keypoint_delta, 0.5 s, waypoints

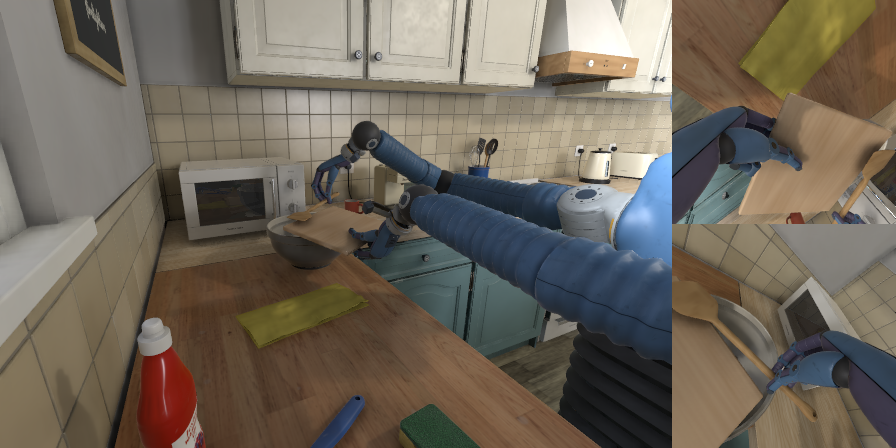R -30 230 1037, -10 99 6, -94 -12 31, 9, tips 15 34 144, 23 59 142, 5 58 142, -11 56 138. L 43 279 816, -56 9 82, 0 -99 11, 10, tips 15 -33 145, 24 -58 143, 6 -57 143, -9 -36 58. Camera 416, 0 29 96, 100 1 0

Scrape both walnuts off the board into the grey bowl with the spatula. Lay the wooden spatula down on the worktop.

R500500500492498503508500497t500514499i499493497m501496498r500498500 L500499500500508499500489502t502481497i497518492m499515492r500501500
